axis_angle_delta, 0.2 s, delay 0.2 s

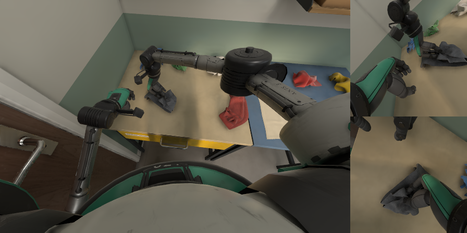R 489 1 816, -34 -54 -77, 41 65 -64, 4, tips 14 33 126, 22 50 126, 4 52 126, -13 48 122, -28 49 109. L 419 142 883, 26 -3 -97, -96 10 -26, 41, tips 15 -19 124, 21 -75 125, 4 -75 125, -13 -75 122, -28 -77 109. Base. Head -8 57. Camera 103 -8 1321, 46 -7 -88, -13 -99 1

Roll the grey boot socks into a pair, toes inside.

right position: 0.0 0.3 0.0; rotation: 0.87 -0.50 0.01 9.7; gripper: 1.1; thumb: 0.1 0.3 -0.2; index: -0.1 1.1 0.0; middle: 0.0 0.8 -0.1; ring: 0.0 1.2 0.0; little: 0.0 1.1 0.0
left position: 0.0 -0.1 0.0; gripper: 4.1; thumb: 0.0 0.0 0.0; index: 0.0 0.0 0.0; middle: 0.0 0.0 0.0; ring: 0.0 0.0 0.0; little: 0.0 0.1 0.0
base: 0.0 0.0 0.0
